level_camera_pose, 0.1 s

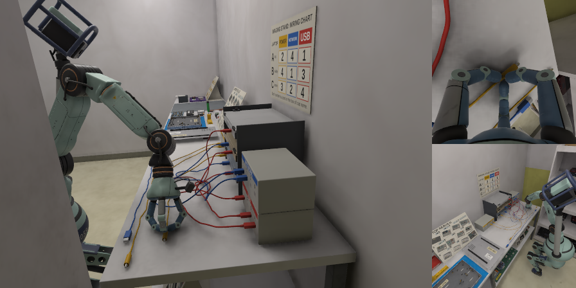R -164 441 603, 3 87 -50, -83 -25 -50, 9, tips 0 -14 131, 10 6 131, -11 6 131. Base. Camera 448, -2 31 95, 100 6 0
R459610401503587450417475450009t500500500i500500500m500500500 B500500500

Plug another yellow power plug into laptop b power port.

R459611401504587450417475450014t500499501i504502502m498501501
